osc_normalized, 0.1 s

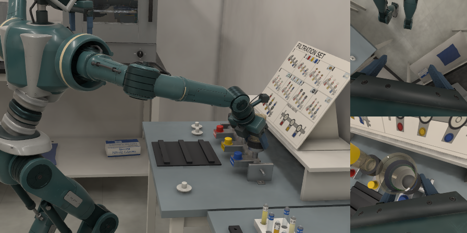R 396 -652 870, 61 -4 -79, -6 -100 0, 58. L 308 185 1120, 0 0 -100, 0 100 0, 110. Base. Camera -724 -1324 1391, 69 64 -33, 69 -72 5

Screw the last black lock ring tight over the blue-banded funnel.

[0.001, 0.000, 0.006, 0.000, -0.001, -0.116, 0.03, 0.000, 0.000, 0.000, 0.000, 0.000, 0.000, -1.00, 0.000, 0.000, 0.000]
